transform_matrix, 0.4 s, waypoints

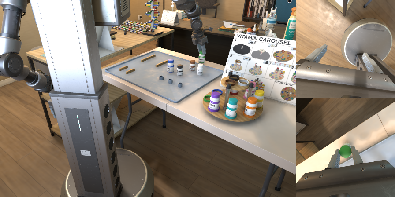R 650 -512 798, 18 -25 -95, -81 -59 0, 34. L 95 248 584, 8 -3 -100, -13 -99 2, 110. Base. Camera -934 -457 1373, 84 17 -51, 18 -98 -3
right matrix: 0.562 -0.808 0.178 0.650 -0.768 -0.589 -0.251 -0.512 0.308 0.005 -0.951 0.798; gripper: 0.034
left matrix: 0.989 -0.126 0.082 0.095 -0.124 -0.992 -0.026 0.248 0.084 0.015 -0.996 0.584; gripper: 0.110
base: 0.000 0.000 0.000

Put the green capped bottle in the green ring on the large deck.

right matrix: 0.561 -0.808 0.179 0.644 -0.768 -0.589 -0.253 -0.512 0.309 0.005 -0.951 0.821; gripper: 0.026
left matrix: 0.989 -0.126 0.082 0.095 -0.124 -0.992 -0.026 0.248 0.085 0.015 -0.996 0.584
